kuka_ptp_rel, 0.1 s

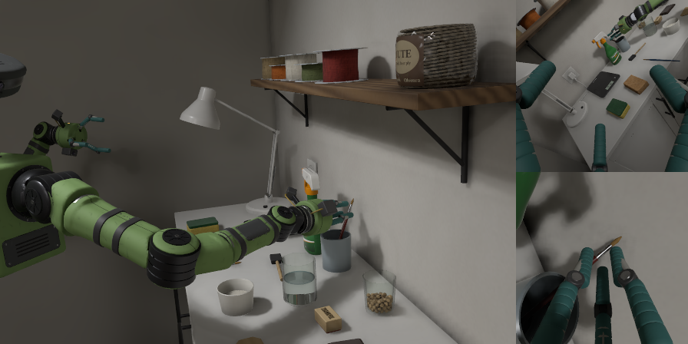R joints -4 72 4 85 -165 11 -37, 583 -619 135, 95 -27 -14, 15 4 99, 22. L joints 44 39 -5 107 118 -75 138, 461 121 324, 13 -99 -7, -98 -12 -16, 102. Torso joints 661. Camera -484 -1079 513, 81 54 -22, 54 -84 -7

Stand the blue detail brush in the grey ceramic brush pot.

R: PTP_REL {A1 -3.01, A2 0.52, A3 2.90, A4 1.47, A5 0.16, A6 0.59, A7 0.45}
